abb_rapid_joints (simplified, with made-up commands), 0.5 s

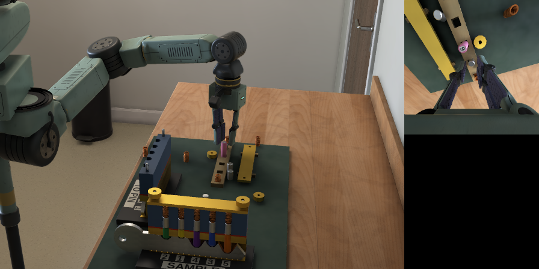R joints -71 104 76 97 74 101 88, 695 170 58, 0 0 -100, -88 48 0, 23. Torso joints 569. Base. Camera 616 -1220 744, 1 90 -44, 100 0 2
MoveAbsJ [-70.6,104.0,76.2,97.4,74.2,101.5,88.3], v10, fine, tool0;
g_MoveTo 22.8;
Set_torso [569.4];
Set_base [0.0,0.0,0.0];

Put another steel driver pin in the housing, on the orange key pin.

MoveAbsJ [-70.7,102.9,77.3,98.3,75.3,100.3,88.0], v30, fine, tool0;
Set_base [-0.1,0.1,0.0];
